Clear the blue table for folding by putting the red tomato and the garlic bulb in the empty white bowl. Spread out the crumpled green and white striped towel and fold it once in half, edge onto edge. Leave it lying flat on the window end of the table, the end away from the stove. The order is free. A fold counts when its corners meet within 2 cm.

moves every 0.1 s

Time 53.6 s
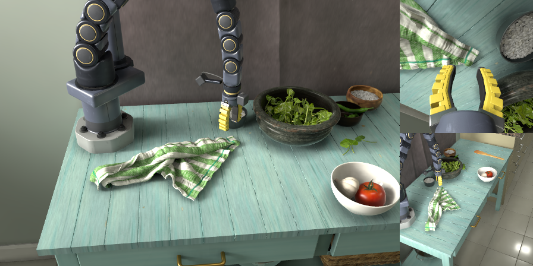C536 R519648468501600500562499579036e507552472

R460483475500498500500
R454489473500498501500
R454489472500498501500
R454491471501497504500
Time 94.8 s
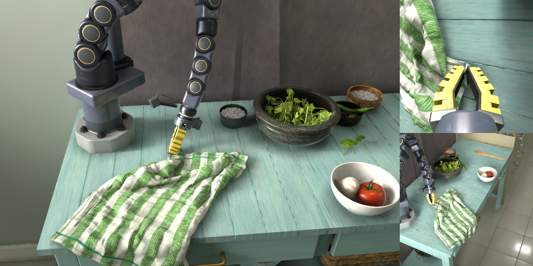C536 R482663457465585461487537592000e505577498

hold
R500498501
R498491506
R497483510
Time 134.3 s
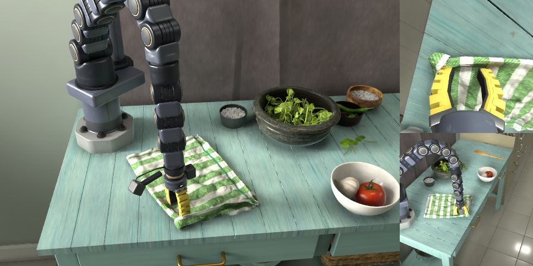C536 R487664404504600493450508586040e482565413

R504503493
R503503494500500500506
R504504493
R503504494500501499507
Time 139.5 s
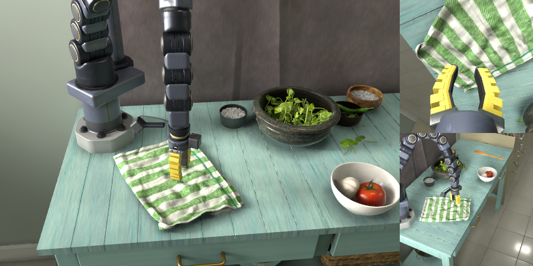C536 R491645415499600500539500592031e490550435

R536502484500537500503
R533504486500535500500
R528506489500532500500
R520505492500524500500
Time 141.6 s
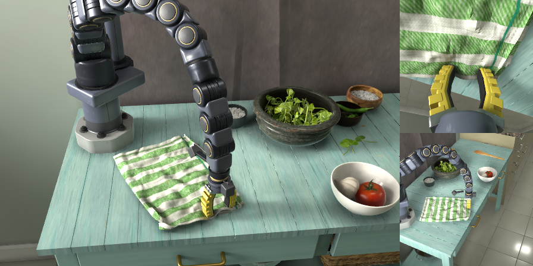C536 R511664405503600502587496549041e495572425

R504504503500500500512
R504504503
R504504503500500500506
R505504504
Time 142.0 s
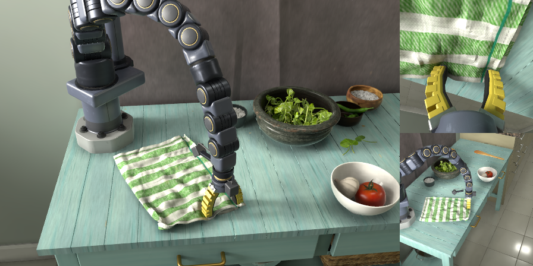C536 R513665406503600501587497549057e496572426

R505504504501500500504
R505505504
R504504503
R503504502
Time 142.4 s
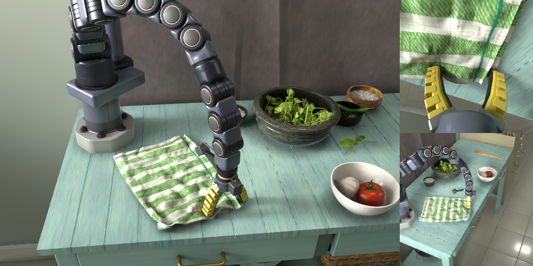C536 R515665407502600501587498549066e497573426

hold
R501504501501500498507
hold
R500504501501500499500
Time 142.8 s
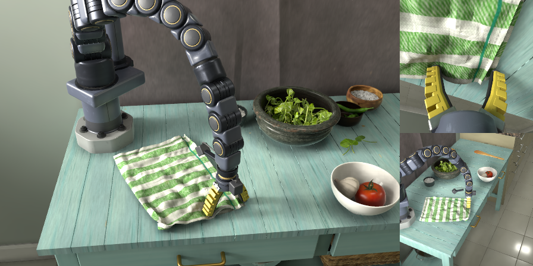C536 R515665407502600501587497549067e498573427

hold
hold
R501493501
R501482501502500498500
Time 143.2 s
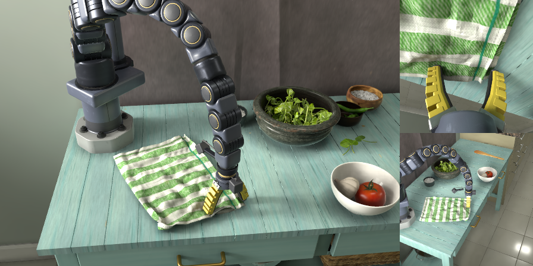C536 R515663408503600502587497549065e498572427

R504474501501500498510
R508471505500500499507
R517469511
R527469516500500501505
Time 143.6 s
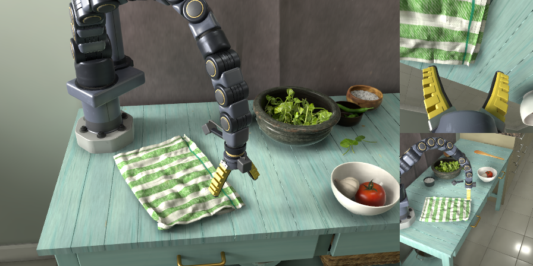C536 R521650411504600502587495549073e499563433

R532469518
R535468519499500501510
R534469518499501502500
R533471517499501501503
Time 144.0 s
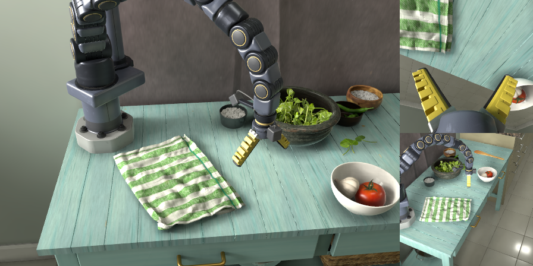C536 R536636419502600501587498549088e502556440

R525478513
R516486509500500501500
R508493504
hold
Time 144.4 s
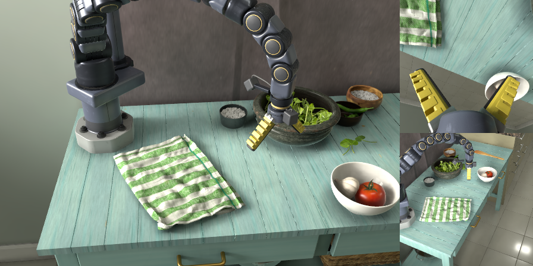C536 R542631422501600501587499548088e504554440

hold
hold
hold
R492504507501498500496
R483508514501497499487
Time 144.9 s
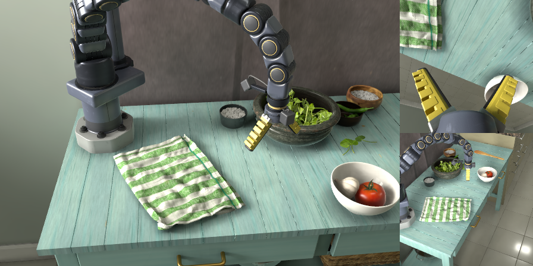C536 R540632425501600502586498550080e504554442

R474511519502496499500
R468513522502495499491
R466513524502495499500
R465514525502495499500
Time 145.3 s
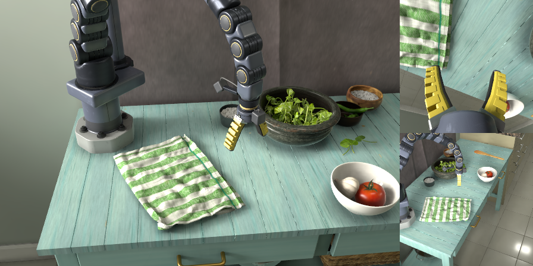C536 R525638434503600505583495556069e503552457

R464514526502494498489
R461516529503493498500
R461517529503493498490e494498507
R461517530503493499500e493500501
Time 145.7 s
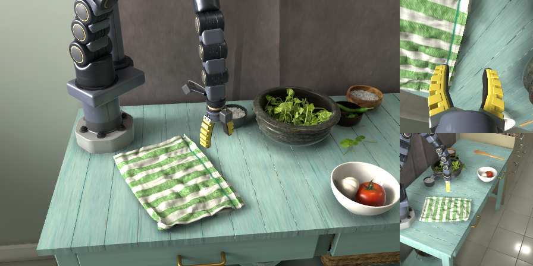C536 R508645446505600508577491563051e500551463

R460517529503493501489e494504500
R459517529505492505500e497510500
R462516527506492508492e501514503
R469513522506493511500
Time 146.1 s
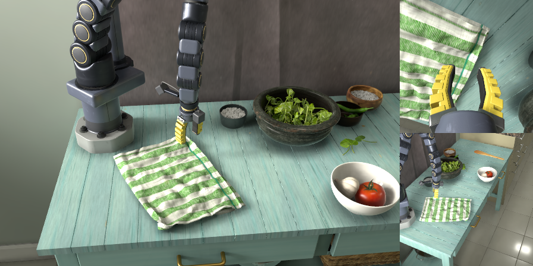C536 R490652458495599515571493570037e499554463

R477510516505494510497
R485506509503497507500
R493503504502498504500
R498501502501499502500
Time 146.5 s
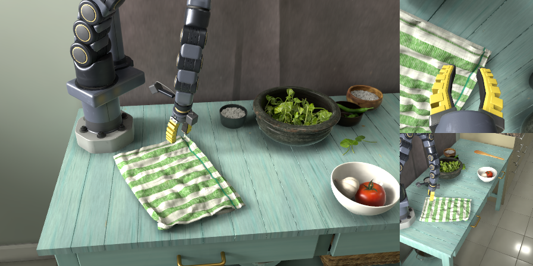C536 R485654462485597519568496573036e501559467

R499500500
hold
hold
R498511504
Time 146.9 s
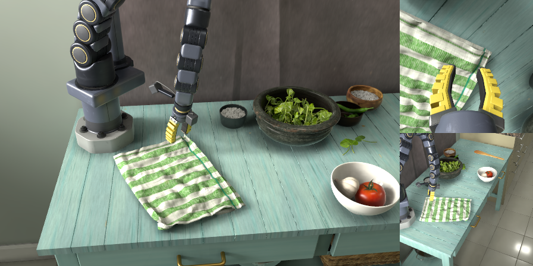C536 R485655462485597519568496573036e501559467

R496521508e507517485
R495520508e506518488
R496515505499500500500
R498512504
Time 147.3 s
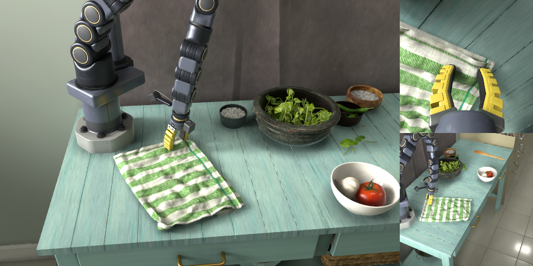C536 R483663465484597519568497573036e504566462

R500509503500500500509
R503505504
R504503505500500500512
R505503506
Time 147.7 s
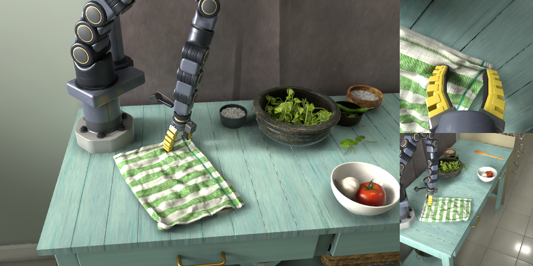C536 R484664466484597518568497573054e505568463

R504504505500501500506
R504504506
R504504505
hold
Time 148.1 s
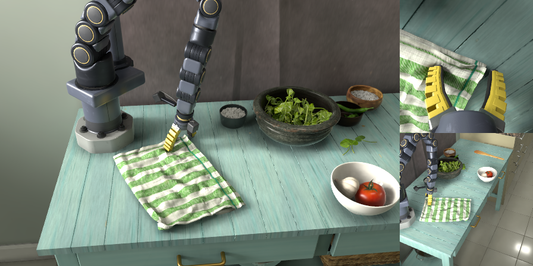C536 R485665468483597517568499573064e506569465

R502503502502500499500
R501503502502500499507
hold
R501503501
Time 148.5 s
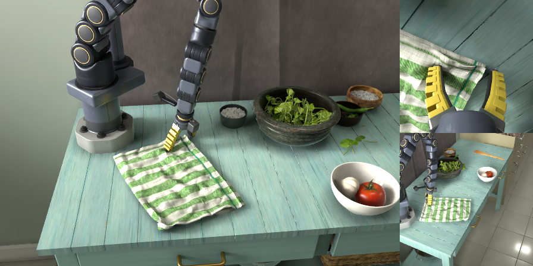C536 R485665468483597517568499573065e506569465

hold
R501501501
R503493500
R505483497503500498500
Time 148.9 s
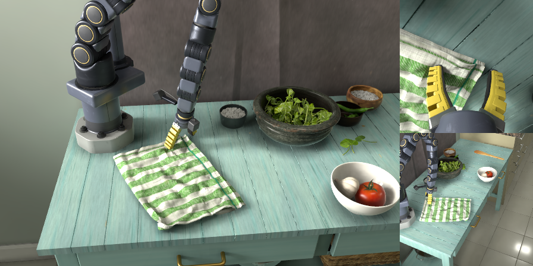C536 R486663468484597519568497573063e505567464

R507476495
R508472495501501499510
R510468493
R514464492500500500516
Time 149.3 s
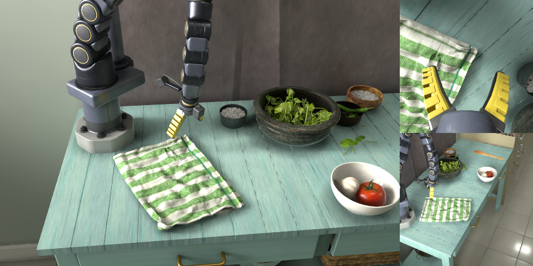C536 R490650465486597520568494573078e501556470

R515462491500500500500
R515463492500500500505
R512470494
R508479496501500501500
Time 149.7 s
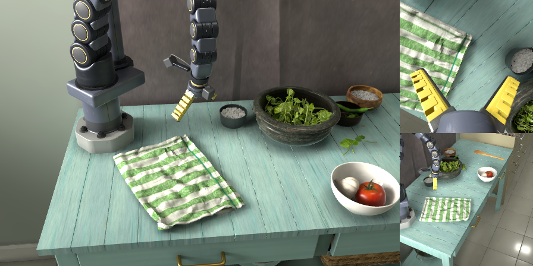C536 R496635463486597520568494573088e495547479

R505489498
hold
hold
hold
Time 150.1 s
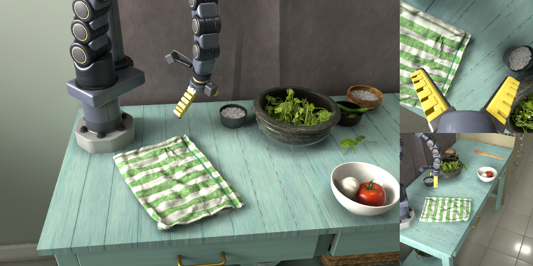C536 R497633462486597521568494573088e494546480

hold
hold
hold
hold
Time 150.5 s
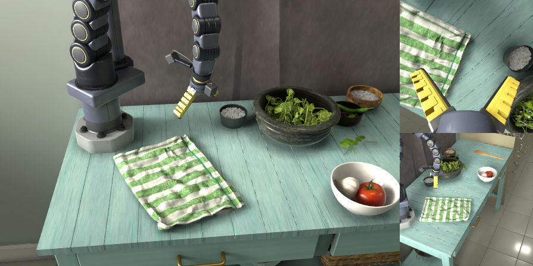C536 R497633462486597521568494573088e494546480

done
